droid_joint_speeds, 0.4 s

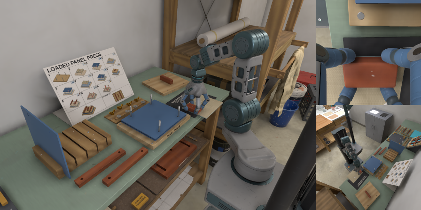R joints 40 -22 0 129 0 51 25, 452 -195 26, 0 0 -100, 73 -68 0, 62, tips 0 -40 156, 40 0 157, 0 41 157, -41 0 157. Torso joints 544. Base. Camera -32 687 666, 54 -65 -54, -76 -65 2

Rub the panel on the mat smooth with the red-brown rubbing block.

[-0.01, 0.00, -0.07, -0.02, 0.00, 0.09, 0.01, 0.71, 0.000, 0.000, 0.000, 0.000, 0.000, 0.000, 0.000, 0.000, 0.000, 0.000, 0.000, 0.000, 0.001, 0.000, 0.000, 0.000]
